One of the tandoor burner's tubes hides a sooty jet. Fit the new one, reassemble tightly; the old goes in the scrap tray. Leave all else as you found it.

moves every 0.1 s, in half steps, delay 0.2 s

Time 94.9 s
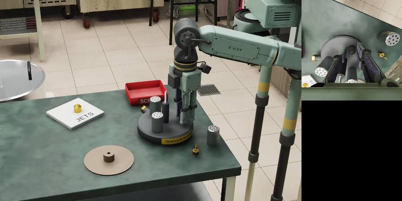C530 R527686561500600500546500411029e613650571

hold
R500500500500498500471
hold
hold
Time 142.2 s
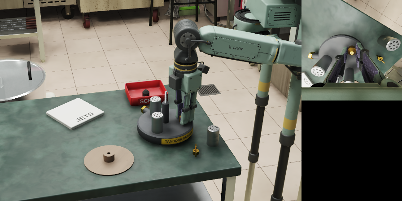C530 R527687562500600500562500422022e614647572

hold
hold
hold
R500502498
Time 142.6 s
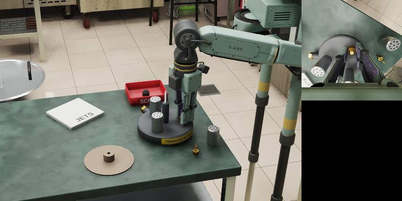C530 R527687562500600501562500421021e614647572

R500506498
R500508498500506500500
R500508498500516500500
R500510498500520500500
hold
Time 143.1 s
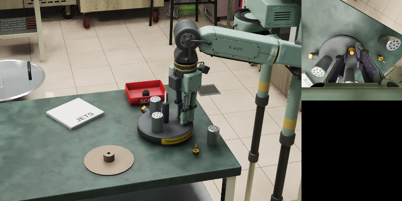C530 R527687562500600501560500420021e614647572

hold
hold
R500504498500500500510
R500500498500500500508
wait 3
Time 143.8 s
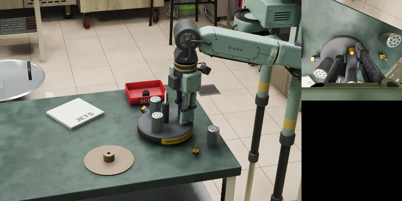C530 R527687562500600501554500416021e614648572

hold
hold
hold
hold
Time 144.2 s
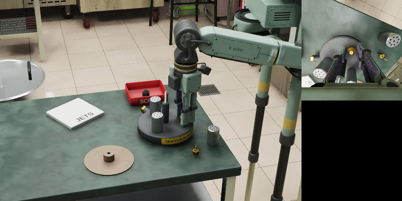C530 R527687561500600501554500416029e614648572

hold
R500500502
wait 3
R500500500500472500500e503484506
R500500500500442500500
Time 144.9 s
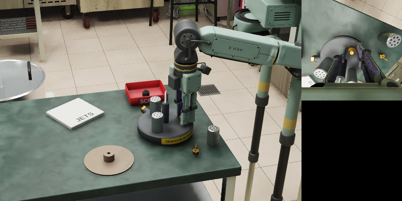C530 R527687562500600501554500416029e614648572

R500498500500428500500
R500500500500432500500
R500500500500458500500
R500500500500482500500
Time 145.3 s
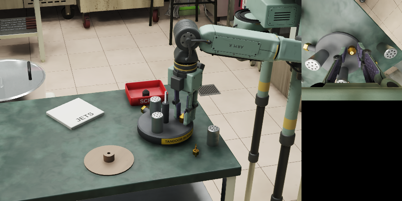C530 R527687562500600500582500443029e615644573

hold
hold
R500500500500502500491
hold
hold
